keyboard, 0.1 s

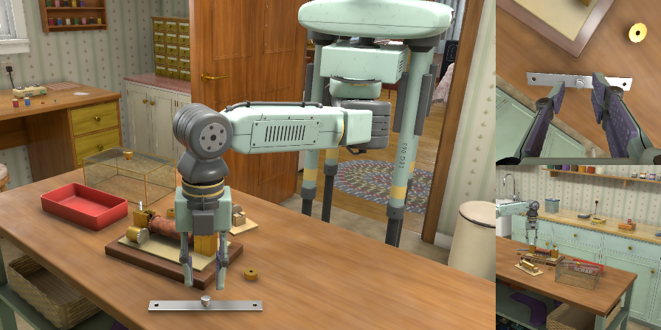R -61 427 603, 0 100 2, 100 0 9, 38. Base. Camera 1331, 1 36 93, 100 -2 0

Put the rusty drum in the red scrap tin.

> a5 r17 w13 i2 q5 j1 z11
